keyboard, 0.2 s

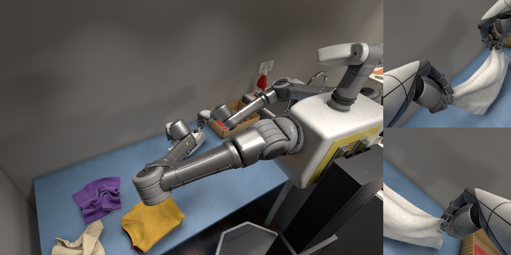R 109 898 1043, -7 99 9, -62 -12 78, 1, tips 18 46 133, 25 64 136, 6 63 136, -11 55 131. L -48 854 881, -4 99 12, 34 12 -93, 0, tips 18 -47 132, 25 -62 135, 7 -61 134, -11 -58 132. Base. Camera 1081, 4 66 75, 100 -5 0

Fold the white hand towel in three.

R> d12 f20 s21 x1 L> d14 f22 s22
